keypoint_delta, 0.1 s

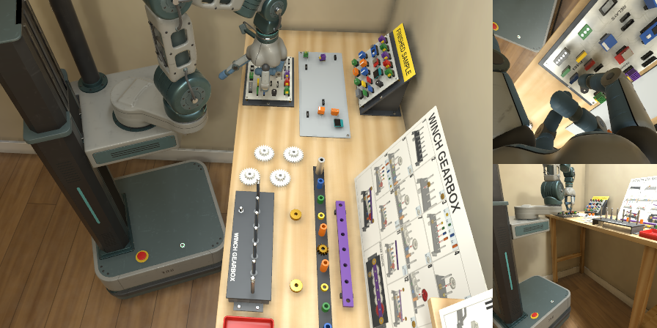R 50 858 929, 0 100 0, 100 0 -7, 84, tips 0 -126 136, 20 0 157, 0 -23 110, -20 0 157. Base. Camera 1725, -1 81 59, 100 1 0

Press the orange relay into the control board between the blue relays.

R524496490500500502500500498t500500500i499500499m500500500r501500499 B500500500
